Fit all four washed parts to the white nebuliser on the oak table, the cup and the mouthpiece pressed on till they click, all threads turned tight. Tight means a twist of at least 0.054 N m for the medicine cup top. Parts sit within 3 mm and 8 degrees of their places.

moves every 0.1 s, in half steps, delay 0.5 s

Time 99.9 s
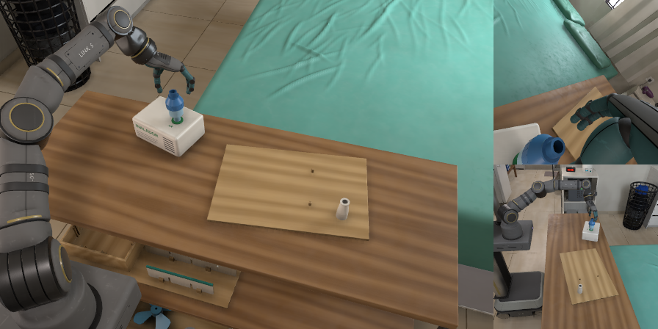C547 R455670478501600502600499500060t512503605i520576606m506576605e397634403

R591536422524532486500
R591536422524532486500i500497500
R591538422526532485500t500499500i500501500
R591536422526532485500t500504500i500500499m500498500e506522517
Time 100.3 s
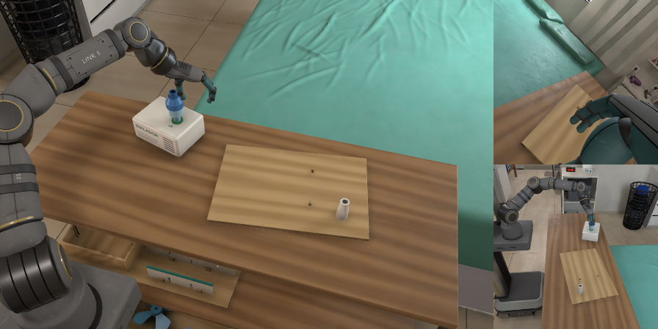C547 R471670464509599514598494484051t513508605i520573606m505571605e392629398

R590538424525532488500t500501500i500499500m500500499
R590538424525532488500t500502500i500500499m500499500
R592538423524532486500t500499500i500498500m500501500
R591538422526532485500
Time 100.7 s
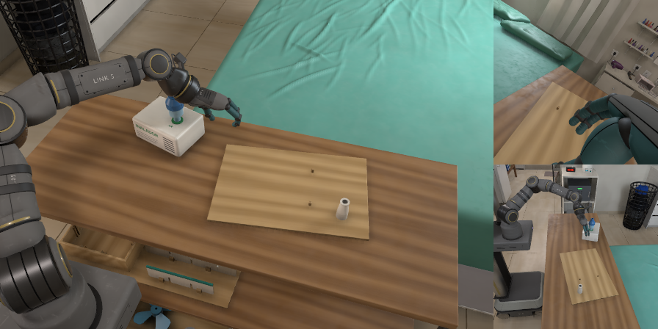C547 R488677451521594526592490463047t513510605i520570606m505569605e391630398

R589538423524532486500
R590538424525532488500t500499500
R588538425525532488500
R590538424524532486500
